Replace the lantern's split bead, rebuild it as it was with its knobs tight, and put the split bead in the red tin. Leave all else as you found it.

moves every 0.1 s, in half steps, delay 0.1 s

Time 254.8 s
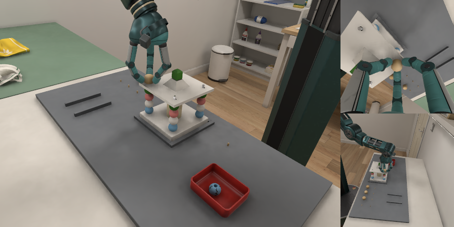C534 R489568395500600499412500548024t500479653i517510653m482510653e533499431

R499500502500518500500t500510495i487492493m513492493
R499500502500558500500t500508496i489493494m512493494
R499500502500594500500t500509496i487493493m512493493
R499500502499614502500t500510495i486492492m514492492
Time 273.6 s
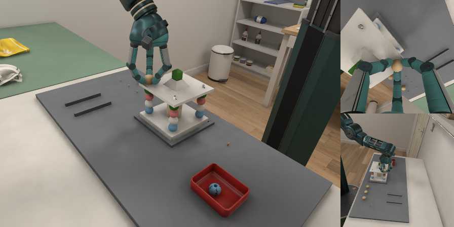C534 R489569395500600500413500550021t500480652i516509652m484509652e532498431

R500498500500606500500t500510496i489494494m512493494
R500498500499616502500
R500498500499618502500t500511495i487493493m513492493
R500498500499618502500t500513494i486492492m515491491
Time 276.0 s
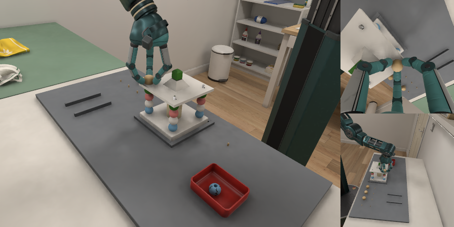C534 R489569395499600499413500550024t500479652i518510653m483510653e532498431

R500500500500606500500t500513495i487492493m513493493
R500500500500616500500t500513494m513493492
R500500500500618500500t500514494i486492493m514492492
R500500500499618502500t500515493i485491492m516491491
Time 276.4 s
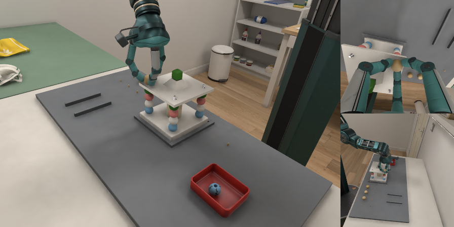C534 R489569395500600501470499595020t500481652i516509651m484509652e542508437

R500500500499618502500t500516493i484491491
R500500500499616502500m516490490
R498498499499602502500t500508497i492495496m509495496
R498498499499576502500t500499500i500500501m500500501
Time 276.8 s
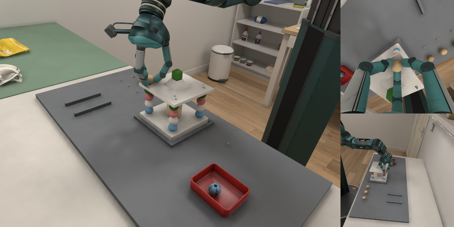C534 R489569395500600501550500587020t500481652i516509651m485509651e555516440

Ri501500500m499500500
R497500501500492500500t500498500i501501500m499501500
R500502500501448498500t500498500i502501499m499501499
R500502500501412498500t500497500i502501500m499501499
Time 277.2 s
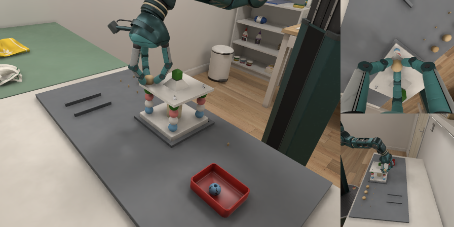C534 R489569395499600500562500578025t500479653i517510652m482511653e558517440

R500500500500390500500t500495500i505503500m495503499
R499500502500382500500m495503500
R500500500500382500500
R498500499500384500500
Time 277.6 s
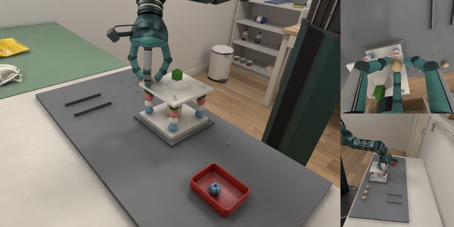C534 R489569395499600501490499600035t500474653i522513652m478513652e550513439

R498500499499384497500t500506500i497498501m504498501
R498498499501382498500i492496501m508495501
R501498498500402500500t500506499i496498500m505497500
R501498498498440499500t500503500i495497500m505497500
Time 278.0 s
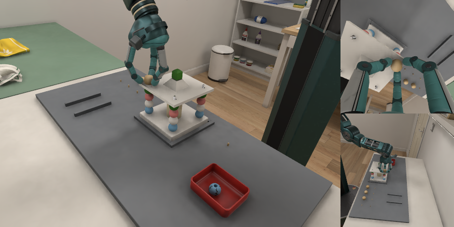C534 R488569395499600500420499560026t500478653i518511653m482511653e536502434

Rt500505498i495497497m504498497
R501498503501504498500t500509496i488493494m511494494
R501500503500512500500t500513494i484491491m516491491
R499498502500508500500t500510495i488493493m512493493
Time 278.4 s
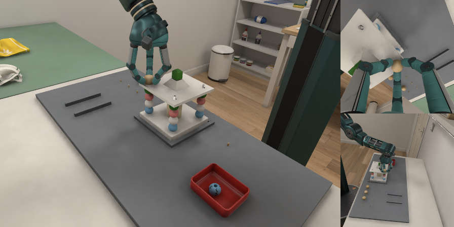C534 R489569395500600499413500549021t500481652i516509652m484509652e532498431

R500498500t500511495i487492493m514492493
Rt500512494i485491491m515491491
Rt500513494i484491491m516491491
hold
hold
R499496502
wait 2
R499498502502548501500i483491490m517490490
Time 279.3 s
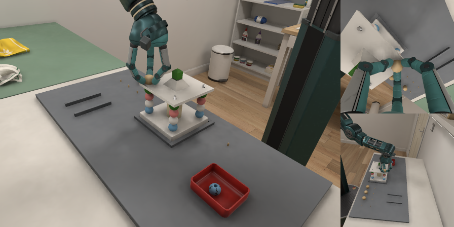C534 R489569395500600499414500550020t500481652i516509652m484509652e532498431

R498498504502594501500
R498496504499616502500
R501496503499618502500
R501498503497620501500
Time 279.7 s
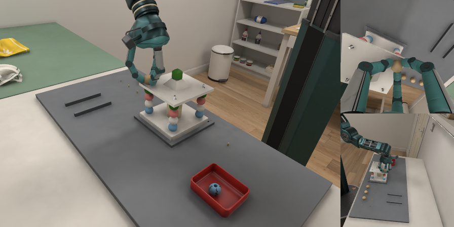C534 R488569395499600501450499586020t500481652i515509652m484509652e540507436

R499498502497620501500
R499498502499618502500
R500498500499612502500t500510495i487494493m513493493
R500498500499590502500t500504499i496498498m505497498
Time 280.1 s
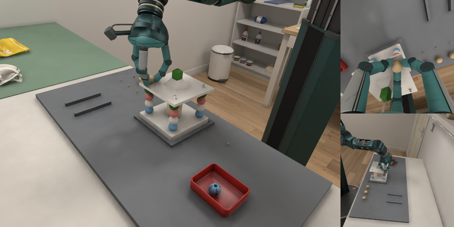C534 R489569395500600501531499595020t500481652i515509651m484509652e554515440

R498498499499560502500t500499500i501500500m499500500
R498498499500514500500t500499500
R500498500500470500500t500498500i501501500m499501500
R501500503500428500500t500497500i502501500
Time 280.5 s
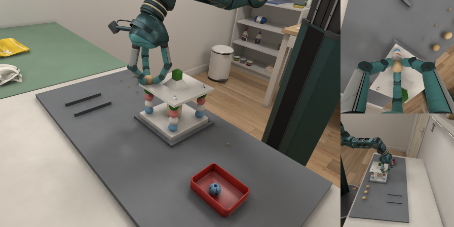C534 R488569395499600500568500573024t500480652i517510652m482511652e558517440

R501500503500400500500t500495500i505503500m496502500
R500500500500386500500t500495500m495503500
R498500499500382500500i504502500
R498500499500382500500m498501500
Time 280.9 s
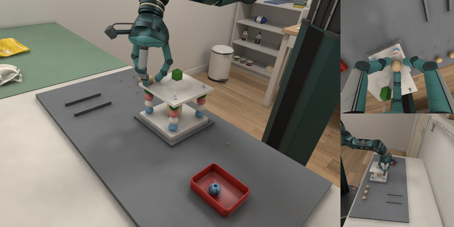C534 R489569395499600500512500599032t500475652i521512652m479512652e551514440

R498500499500382500500t500503500i498499501m503498500
R500500500501382498500t500505500i497498501m504498500
R501498498501388498500t500505500i496498500m504498500
R501498498501422498500t500505500i495497500m504497500
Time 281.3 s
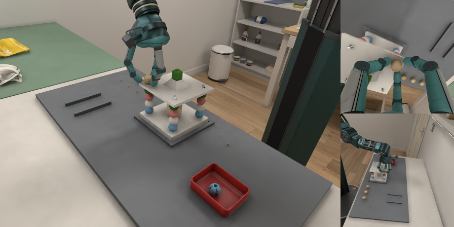C534 R488569395499600500434499575032t500476652i521512653m479512652e538504435

R500498500500460500500t500501500i495497500m504498500
R500500500500492500500t500501500i498499500m502499500
R499500502500518500500t500505498i495497497m505497497
R499500502500558500500t500511495i489493493m512493493
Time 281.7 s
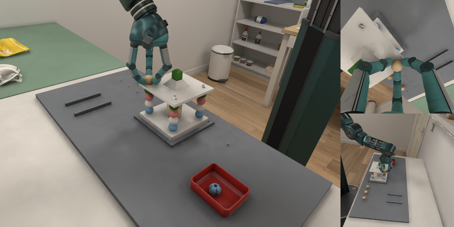C534 R489569395499600500411500546024t500478653i517510653m482510653e532497431

R499500502500594500500t500516492i483490489m518490489
R501500503500614500500m516490491
R501498503499618502500
R501498503499620502500i485491492
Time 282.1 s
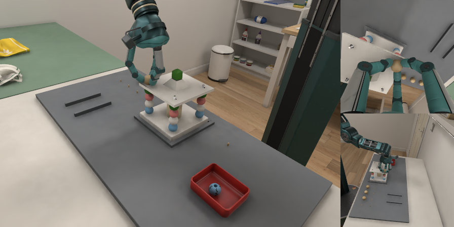C534 R488569395500600501450499586020t500480652i515509651m484509651e540507436

R502498501499620502500
R502498501499620502500m516490491
R500498500499614502500t500511496i489493494m512492494
R499498497497592501500t500504499i496498498m505497498
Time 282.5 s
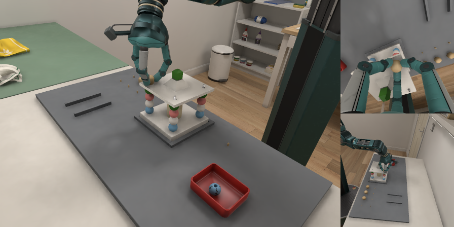C534 R489569396500600501531499595020t500481652i514508651m484509651e553515440

R497498497498560504500t500500499i501501500m499500500
R497500497499514502500t500500499i502501500
R496502498502476501500t500498500i502501500m499501500
R497502501500448500500t500497500i502501500
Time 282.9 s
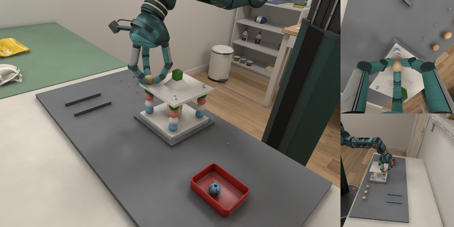C534 R489569395500600500568500573024t500479652i516510652m482510652e558517440

R499500502500436500500t500501501i502501501
R499498502500432500500t500504500
R500500500500436500500m500500501
R500500500500452500500t500502499i498499499m503499499
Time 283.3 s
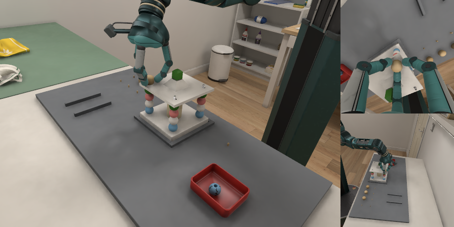C534 R489569395500600501533499595026t500479652i519511652m481511652e554515440

R500500500498472499500t500506497i490494496m510494496
R500500500498494499500t500512494i483490491m517490491
R500498500500512500500i486492493
R502498501500526500500t500511495m516490491
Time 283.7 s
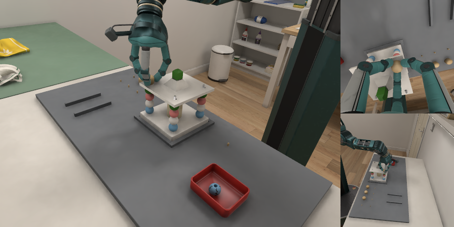C534 R488569395500600500510500599021t500481651i515508651m482510652e551514440

R500498500500532500500t500509496i490494494m514491492
R500498500500524500500i491495495m513492493
Rt500510495i490494494m515491491
Rt500511494i488493493m517490490
